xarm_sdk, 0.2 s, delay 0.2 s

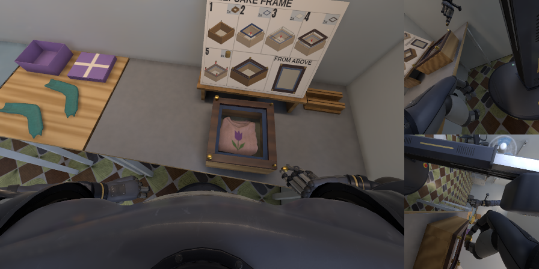R 210 -263 914, 71 52 -47, -58 81 2, 4, tips 15 33 124, 16 58 126, 7 45 63, -10 43 56, -22 41 51. L 145 236 788, 0 0 -100, -26 97 0, 28, tips 15 -25 125, 23 -68 126, 6 -69 126, -10 -40 66, -21 -39 60. Base. Head 0 66. Camera 109 0 1418, 41 0 -91, 0 -100 0
right.set_servo_cartesian([210.0, -263.0, 914.0, 177.7, 61.8, -146.6])
right.set_gripper_position(34)
right.move_thumb(15.0, 32.7, 123.9)
right.move_index(15.7, 58.2, 125.5)
right.move_middle(6.7, 44.9, 62.8)
right.move_ring(-9.9, 43.2, 56.3)
right.move_little(-21.6, 41.4, 50.7)
left.set_servo_cartesian([144.9, 235.7, 787.9, -180.0, 0.0, -165.2])
left.set_gripper_position(248)
left.move_thumb(14.7, -25.4, 124.6)
left.move_index(23.3, -68.0, 125.7)
left.move_middle(6.2, -68.8, 125.9)
left.move_ring(-9.9, -40.0, 65.9)
left.move_little(-21.0, -39.1, 59.7)
base.move(0.0, 0.0, 0.0)
head.move(-0.1, 65.9)

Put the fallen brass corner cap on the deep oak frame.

right.set_servo_cartesian([229.1, -246.7, 915.2, 175.8, 65.3, -145.7])
right.set_gripper_position(0)
right.move_thumb(18.0, 43.7, 120.9)
right.move_index(17.9, 46.4, 121.4)
right.move_middle(6.6, 44.4, 63.0)
right.move_ring(-10.0, 43.4, 56.2)
right.move_little(-21.2, 41.4, 50.7)
left.move_thumb(14.8, -25.5, 124.6)
left.move_little(-21.6, -39.1, 59.2)
head.move(0.0, 65.9)
